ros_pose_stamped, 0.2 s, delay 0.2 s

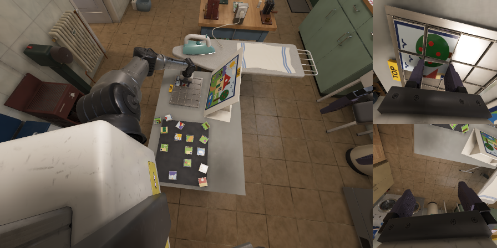R 499 43 588, 0 0 -100, 0 100 0, 94. L 331 683 26, -14 6 -99, 90 -40 -16, 45. Base. Head 75 69. Camera 174 54 814, 9 35 -93, 97 -26 0
right_pose: {position: {x: 0.4992, y: 0.0428, z: 0.5884}, orientation: {x: 0.000, y: 1.000, z: 0.001, w: 0.000}}
right_gripper: {position: 0.0940}
left_pose: {position: {x: 0.3308, y: 0.6831, z: 0.0263}, orientation: {x: -0.836, y: -0.544, z: 0.045, w: 0.063}}
left_gripper: {position: 0.0449}
base: {forward: 0.0000, left: 0.0000, turn_left: 0.000}
head: {pan: 1.309, tilt: 1.199}

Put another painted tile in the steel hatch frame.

right_pose: {position: {x: 0.4992, y: 0.0427, z: 0.5885}, orientation: {x: 0.000, y: 1.000, z: 0.001, w: 0.000}}
left_pose: {position: {x: 0.3307, y: 0.6830, z: 0.0253}, orientation: {x: -0.835, y: -0.545, z: 0.046, w: 0.064}}
left_gripper: {position: 0.0599}
head: {pan: 1.309, tilt: 1.197}
